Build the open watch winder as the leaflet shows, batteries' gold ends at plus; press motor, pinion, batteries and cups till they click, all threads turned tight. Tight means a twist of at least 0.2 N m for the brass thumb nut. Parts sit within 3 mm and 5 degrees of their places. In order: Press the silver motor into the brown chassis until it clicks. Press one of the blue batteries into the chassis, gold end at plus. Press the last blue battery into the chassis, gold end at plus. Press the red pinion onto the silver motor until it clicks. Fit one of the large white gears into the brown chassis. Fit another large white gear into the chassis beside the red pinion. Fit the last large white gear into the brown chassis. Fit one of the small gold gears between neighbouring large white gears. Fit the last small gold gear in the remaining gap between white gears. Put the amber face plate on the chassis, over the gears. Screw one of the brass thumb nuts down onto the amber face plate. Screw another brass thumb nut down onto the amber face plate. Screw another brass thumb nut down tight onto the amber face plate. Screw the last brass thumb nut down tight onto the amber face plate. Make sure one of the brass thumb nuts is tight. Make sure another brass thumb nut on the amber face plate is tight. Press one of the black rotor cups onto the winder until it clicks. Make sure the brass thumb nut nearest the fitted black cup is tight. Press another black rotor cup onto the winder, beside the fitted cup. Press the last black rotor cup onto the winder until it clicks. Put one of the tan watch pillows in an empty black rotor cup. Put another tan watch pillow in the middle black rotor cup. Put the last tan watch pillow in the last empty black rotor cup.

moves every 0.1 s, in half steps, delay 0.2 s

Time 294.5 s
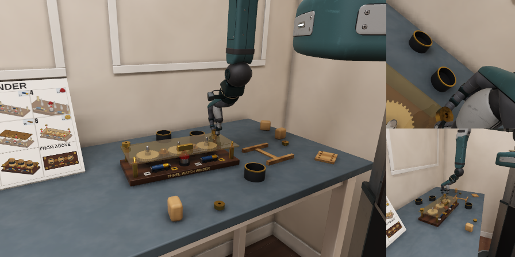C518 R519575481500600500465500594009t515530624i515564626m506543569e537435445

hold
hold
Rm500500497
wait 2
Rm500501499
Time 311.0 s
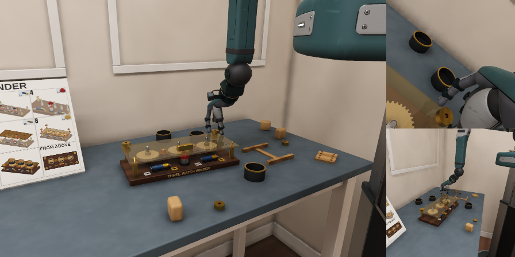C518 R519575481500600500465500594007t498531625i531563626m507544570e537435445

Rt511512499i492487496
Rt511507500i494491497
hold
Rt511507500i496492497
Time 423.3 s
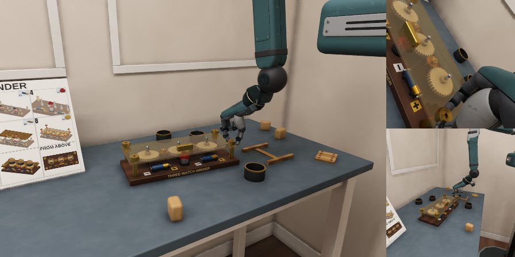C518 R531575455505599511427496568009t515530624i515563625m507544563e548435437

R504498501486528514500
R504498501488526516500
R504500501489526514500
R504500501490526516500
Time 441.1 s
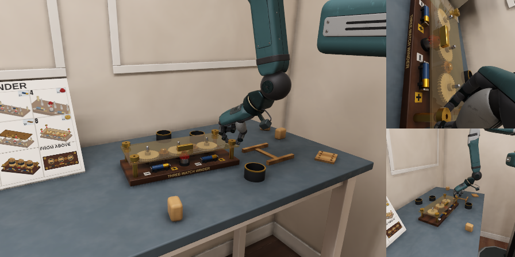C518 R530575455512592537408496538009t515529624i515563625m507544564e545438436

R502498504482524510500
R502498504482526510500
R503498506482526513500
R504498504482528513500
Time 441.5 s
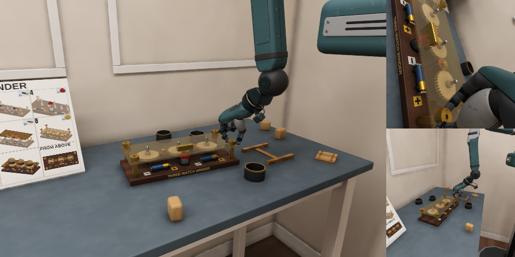C518 R530575455510597523416496553009t512529624i515562625m507545562e547436437

R504498504486524512500t507517495
hold
hold
hold
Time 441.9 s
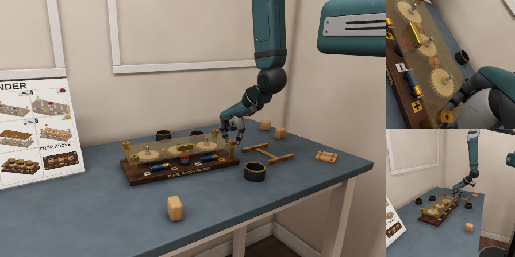C518 R530575455505599511427496568009t510530624i515562625m507545562e548435437

R504498501492514506500t510526491i504476491m500500501
R504498504488526513500t511536484i506468484
R507498504486528514500i506467484
R506498503488528516500t512537484
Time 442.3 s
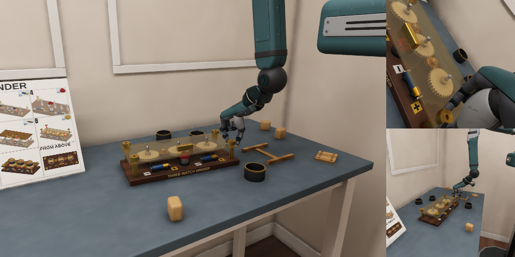C518 R530575455502600507431496573009t511530624i515562625m507545563e549435438

R506500503489526514500i506467483
R507500504490526516500
R509500503489528517500t515536483
R509500503491528519500
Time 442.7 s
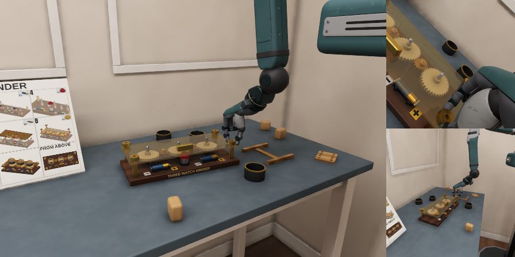C518 R530575455491600499447496585007t508531624i517562625m507545563e550436439

R507500501495518511500
Rt516536484i506467484
hold
R504500501500502500500t517536483
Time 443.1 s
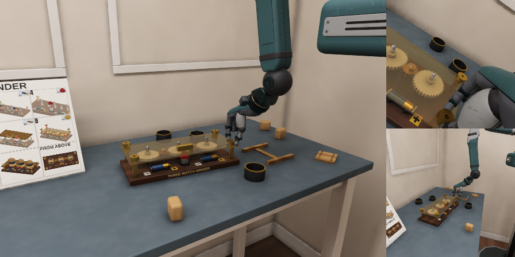C518 R530575455481598496461496592007t508531624i516562625m507545563e550437440

Rt514528489i504474489
Rt505510498i501491497
Rt500499500i500501500
Rt500497500i500503500
Rt501495500i500504500
Rt504492500i499507499m500499505
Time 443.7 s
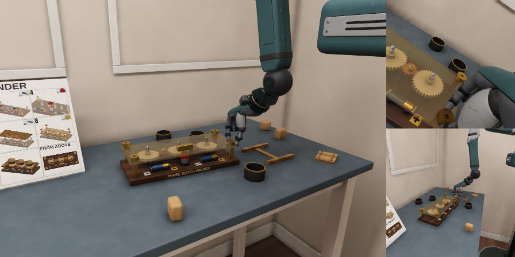C518 R531575456481598496461496592011t508529624i516565626m507545563e550437440

Rt505494500i499507499m500498507
Rt505497501i499503500m500498508
Rt503500500m499500506
R500500500500500500500t502501500i500498500m499501504
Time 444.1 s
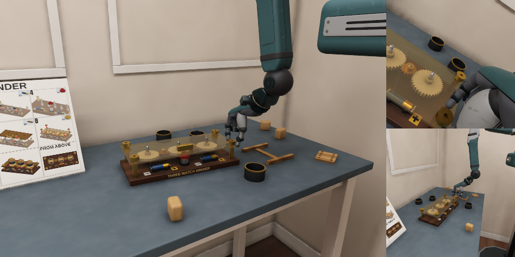C518 R531575456480598496462496592020t513522624i515572625m507543570e550437440

Rm500500502
Rm500500502
hold
R500496500t501499500i500501500
R500480500
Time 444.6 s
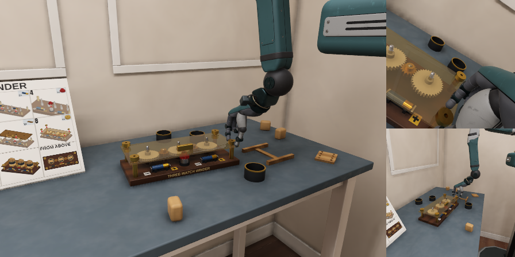C518 R531575456480598496462496592018t514523624i515570625m506543574e550437440

R500466500
R500460500
R500464500
R500478500
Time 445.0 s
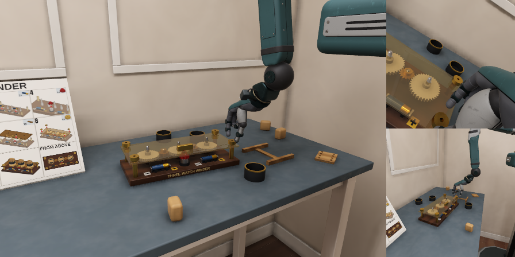C518 R531569456480598496462496592020t515522624i515571625m506543574e552431438

hold
hold
R500500500
R499500504
R488500519501494496500
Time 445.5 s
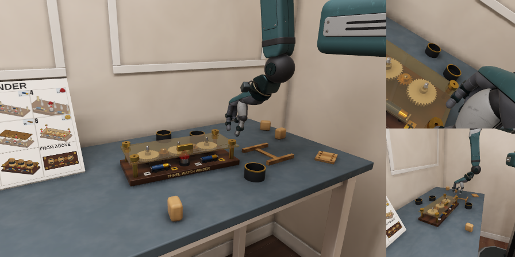C518 R531566456480598496462496592020t515522624i515571625m506543574e552428438

R475500537504488490500
R463500556507480484500
R455500570507476481500
R457500577507478481500
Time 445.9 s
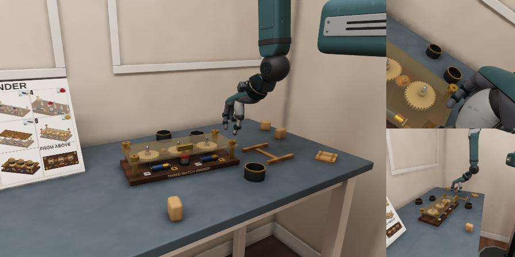C518 R528566461486599497456497590020t515522624i515571625m506543574e552427437

R464502576505482483500
R482510560504490490500
R495516543501498496500
R502512521
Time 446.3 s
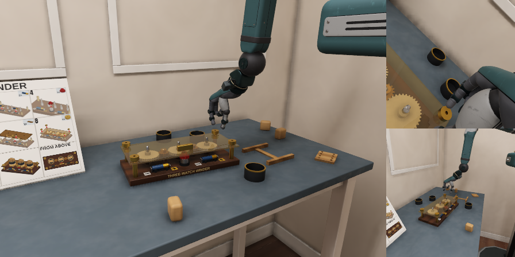C518 R519567477499600500442500582020t515522624i515571625m506543574e553429439

R502504507
hold
hold
R500510500
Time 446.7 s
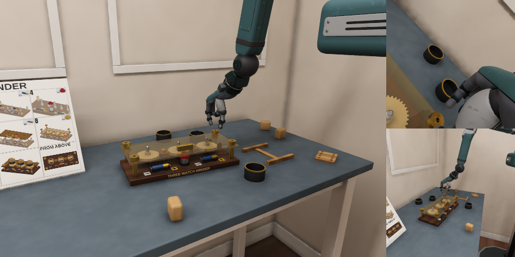C518 R519569481500600500443500582020t515522624i515571625m506543574e553431440

R500522500
R500526500
R500522500
R500514497
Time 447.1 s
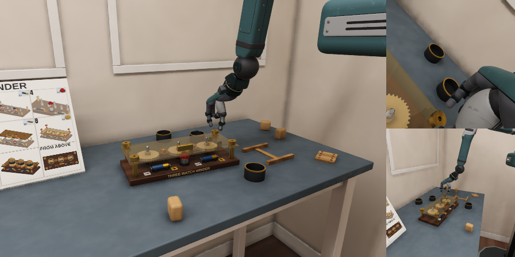C518 R519572481500600500443500582020t515522624i515571625m506543574e553435441

R500504500501500501500
R500500500
hold
R500500500501498499500i500501500
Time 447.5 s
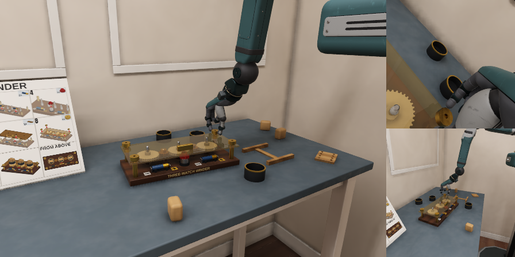C518 R519574481500600500443500582020t515522624i515571625m506543574e552437441

R500500500506490494500t500504500i500497500m500500499
R499500499511482491500t500501500i500498500m500501500
R497502497512478490500t500503500i500497500m500500499
R498502496512478490500t500499500i500501500m500500501
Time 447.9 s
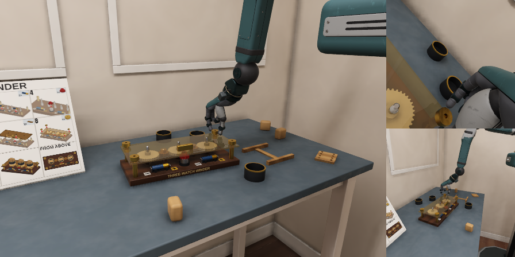C518 R519574481502600503438499579018t515524624i515570625m506543574e552437441

R499500499512478490500t500504499i500497499m500500499
R500502497512480490500t500499500i499500500m500500501
R500502497508488494500
hold
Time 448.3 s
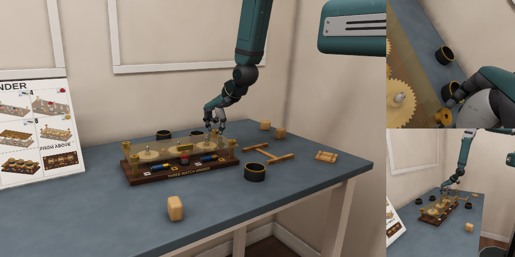C518 R519575481508599514426497567015t515526624i516569625m506543574e551437440

hold
Rt500504500i500496500
hold
Ri501495500
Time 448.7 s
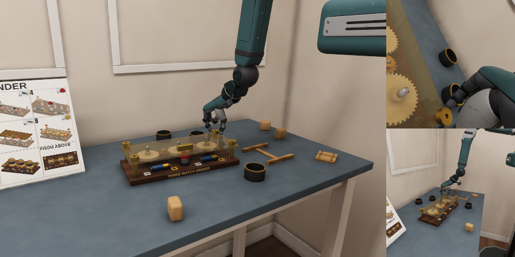C518 R519575481509598516424497565016t515525624i515569625m506543574e551438440

Rt499503500i500495500
hold
Rt500499500i500499500
Rt501512497i502487496m500500498
Rt503525491i505475490m500500497
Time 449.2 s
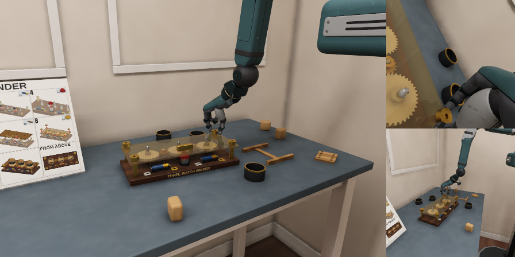C518 R519575481509598516424496565010t515529624i515564625m506543574e551437440

R500500500t504534486i506467484m500500497
Rm500500497
Ri504467484m500500497
Rt503532486i505467484m500500497
Rm500500497
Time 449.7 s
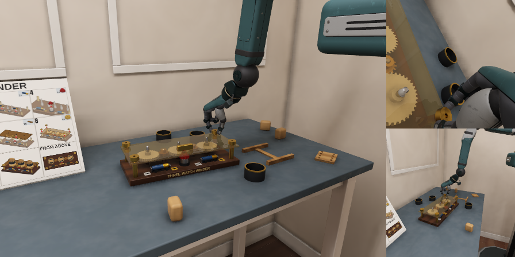C518 R519575481509598516424497565007t516531624i516563625m506543570e551438440

R500498500499502501500
R501498501493512507500i506468484m500500497
R502498504488524513500
R502498504485528516500m500500497
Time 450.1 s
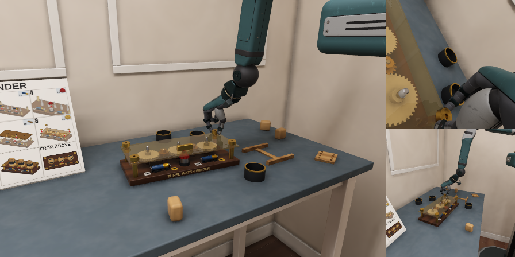C518 R519575481508599514427497568007t515531624i516563625m506544567e551437440

R504498504486530517500
R504498504488530519500
R504498504488530519500t507532485m500501498
R506500503489530520500
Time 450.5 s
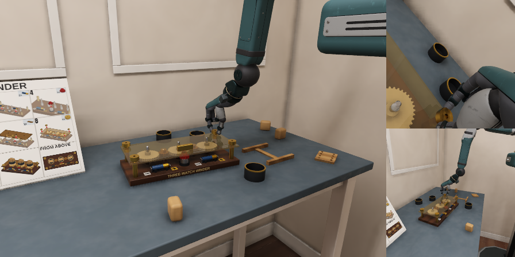C518 R519575481497600503443496582007t512531624i517562625m507544564e552438441

R506500503489530520500t510532486
R507500504491528521500
R509500503492530523500t513532486
R509500503494530524500
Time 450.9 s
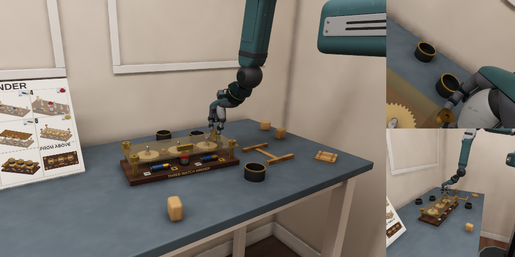C518 R519575481482598497463496593007t508531623i518562625m507545563e553439442

R509500503495528523500t516532486i504469485
R509500503496518516500
hold
Rt518532486
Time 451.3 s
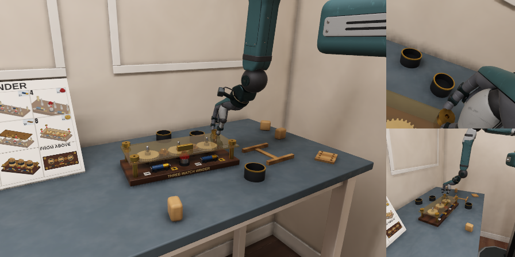C518 R519575481467594497481496598007t507532623i517562625m507545563e554440443

hold
Rt514525491i503476490
R504500501t505509498i501491497
Rt499499500i500501500
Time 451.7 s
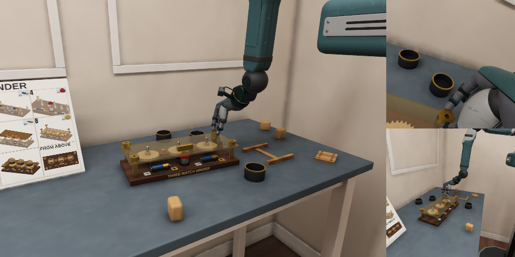C518 R519575481467594497481496598007t508531623i516563625m507545563e554440443

Rt499497500i501503500
Rt500495500i500504500
Rt504493501i500506500m500499505
Rt507493501i500506500m500498507
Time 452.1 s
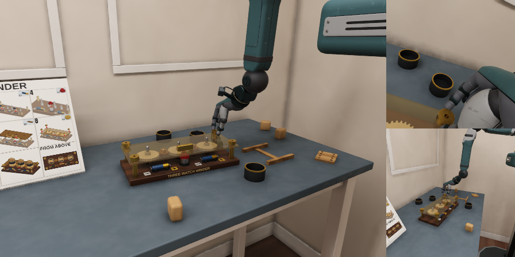C518 R520575481467594497482496598012t507528623i516566625m507545563e554440443

Rt508494501i499502500m500499509
Rt507496501
Rt502500500m500501504
Rt500502500
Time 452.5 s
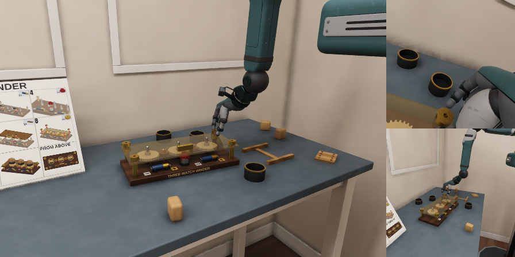C518 R520575481467594497482496598020t516521624i515570625m507543571e554440443

Rm500500502
Rt499502500
R497496500t499499500i500501500
R494478500500498500500
R486462498501494499500t500499500
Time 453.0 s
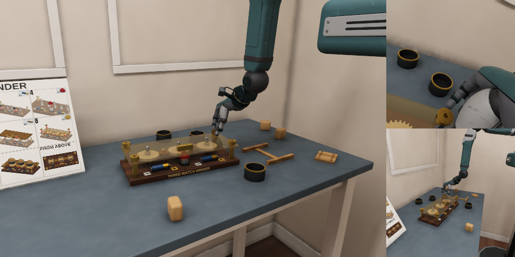C518 R520574481467594497482496598018t515523624i515570625m507543574e554440443

R457468493503484494500
R428484486504474490500
R409494482504470487500
R405496478504468487500
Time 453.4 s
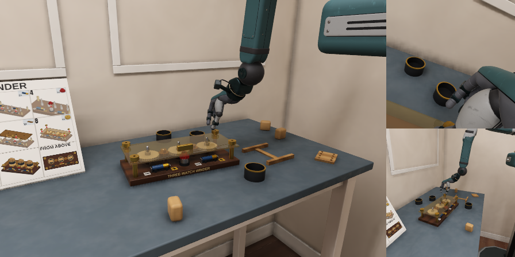C518 R511569480471596496471495595020t515522624i515571625m507543574e550435439

R403498471505468489500
R403498466505468489500
R401498461505468489500
R401498459507468490500
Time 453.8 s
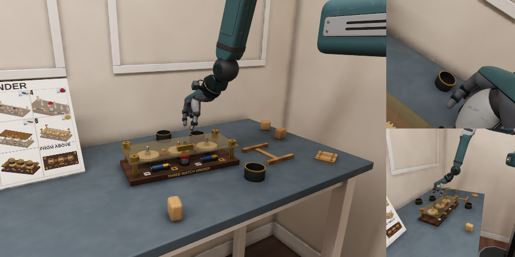C518 R491568474482598493448496585020t515522624i515571625m507543574e542437432

R404498453507466490500
R405498449507468490500
R408498446507468490500
R410498444508468491500
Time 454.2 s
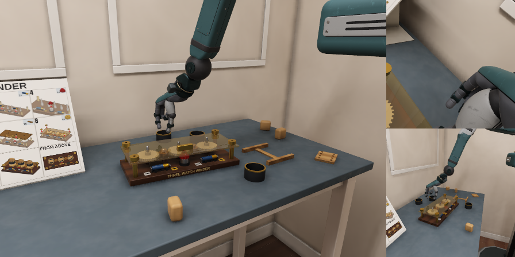C518 R471568465491599495429497570020t515522624i515571625m507543574e533440424

R415498444507470493500
R427500444506474494500
R444504455504480496500
R464510471503486497500
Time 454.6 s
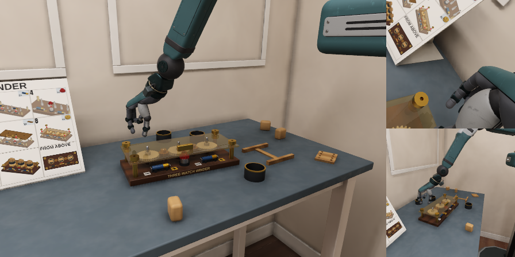C518 R453568453498600499415499552020t515522624i515571625m507543574e527445416

R481506485
R494502494500498500500
R500500497
hold
